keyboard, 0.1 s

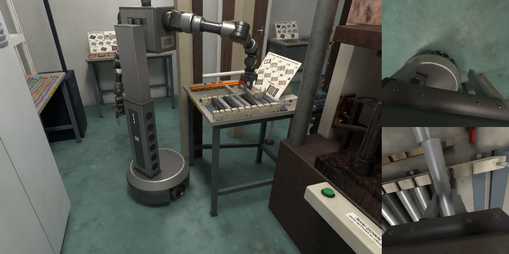R 391 597 1621, 0 100 0, 96 0 27, 29. L -631 986 1938, 0 100 0, 49 0 87, 110. Base. Camera 1549, -1 48 88, 100 2 0

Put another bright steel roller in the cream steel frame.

R> d13 s20 x8
